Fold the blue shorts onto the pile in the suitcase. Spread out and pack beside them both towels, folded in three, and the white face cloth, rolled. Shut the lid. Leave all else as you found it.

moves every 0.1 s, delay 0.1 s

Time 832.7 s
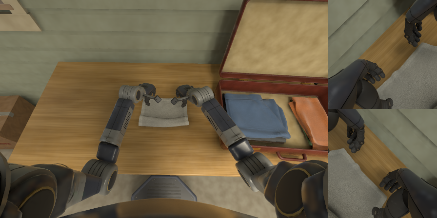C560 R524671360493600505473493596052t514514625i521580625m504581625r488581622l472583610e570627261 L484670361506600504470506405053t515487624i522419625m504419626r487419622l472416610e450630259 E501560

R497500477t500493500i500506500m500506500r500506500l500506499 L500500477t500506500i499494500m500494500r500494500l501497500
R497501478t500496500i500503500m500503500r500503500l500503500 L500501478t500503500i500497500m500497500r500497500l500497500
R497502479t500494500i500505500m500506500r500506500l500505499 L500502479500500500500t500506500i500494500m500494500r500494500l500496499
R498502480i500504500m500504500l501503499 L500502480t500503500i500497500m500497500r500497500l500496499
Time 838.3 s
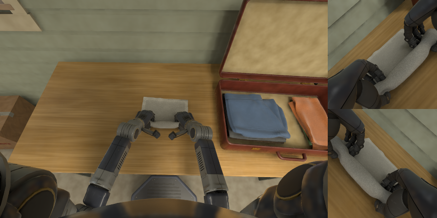C560 R521685333492599509474489596025t516531623i521568624m504572624r488568622l472570609e540627227 L484685334509599509470511405023t516468622i521432624m504427624r487430622l472428609e446629232 E501560

R501499498t500507499i500496500m500497500r500498500l500498500 L500500498i500504500m500504500r500504500l500504500
R501499498501500500500i500497500r500498500l500498500 L500500498t500496500i500504500m500504500r500504500l500504500
R500500498t500501500m500498500r500497500l500497500 Lt500499500r500504500l500504500
Rt500498501r500497500l500497500 L500499499501500500500t499502501m500502500r500504500l500504500
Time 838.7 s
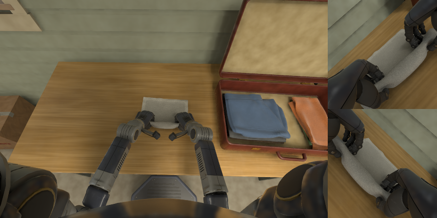C560 R522685332492599510474488596014t516537622i521564624m504569624r488566622l472568609e540627226 L484685334509599509470511405014t516463622i521437624m504432624r487434622l472432609e446629232 E501560

Rt500496501i500500501 Lt499504501r500503500
Rt500495502r500498500l501498500 Lt499504502i500499501r500502500l500502500
Ri500501500 Lt499504501
Rm500500501r500498500l500498500 Lm500500501r500501500l500501500
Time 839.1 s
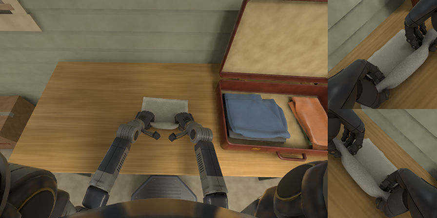C560 R521685332492599510474488596017t516534623i521564625m504568624r488563622l472565609e539627226 L484685334509599510470512405015t516466623i521438624m504434624r487438622l472436609e446629232 E501560

Lr500502500l501502500
Rt500499500 Lt500501500
Lm500501500r500501500l500501500
R500499498t500497501i500501501r500502500l500502500 L500500498t500503501i500498500m500499500r500497500l500497500
R500499498499500500500t500494501i500504501m500502500r500507500l500507500 L500500498499500500500t500505501i500495500m500497500r500492500l500492500
R500500498t500493500i500505500m500503500r500509500l500509500 L501499498t500507500i500493500m500495500r500491500l501491500
